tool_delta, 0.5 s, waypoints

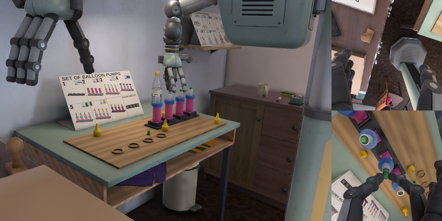R 29 231 1237, 1 100 -1, 40 -1 -92, 6, tips 0 -14 145, 23 91 137, 0 10 146, -23 92 138. L -185 75 519, 0 100 0, 47 0 88, 126, tips 0 76 145, 23 -74 147, 0 -74 147, -23 -74 147. Base. Camera 398, 1 26 96, 100 -5 0

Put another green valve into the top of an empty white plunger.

R500500512500500500494t500502499i500500500m500496498r500500500 L500500500500500500500 B500500500
